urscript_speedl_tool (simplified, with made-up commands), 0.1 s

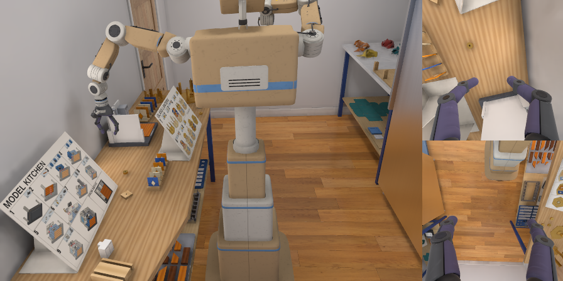R 264 560 1823, 0 100 0, -100 0 8, 126, tips 0 -74 146, 0 74 147. L -565 759 1513, 0 100 0, -96 0 29, 53, tips 0 35 146, 0 -34 147. Base. Camera 959, -3 49 87, 100 7 0

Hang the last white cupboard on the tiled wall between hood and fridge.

right: speedl(in_tool([0.006, 0.003, -0.002, 0.00, 0.00, 0.00]), a=5)
right: rq_move(0)
right: set_thumb([0.000, 0.000, 0.000])
right: set_index([0.000, 0.000, 0.000])
left: speedl(in_tool([0.000, 0.000, 0.000, 0.00, 0.00, 0.00]), a=5)
left: rq_move(148)
left: set_thumb([0.000, 0.000, 0.000])
left: set_index([0.000, 0.000, 0.000])
set_base([-0.284, -0.050, 0.01])
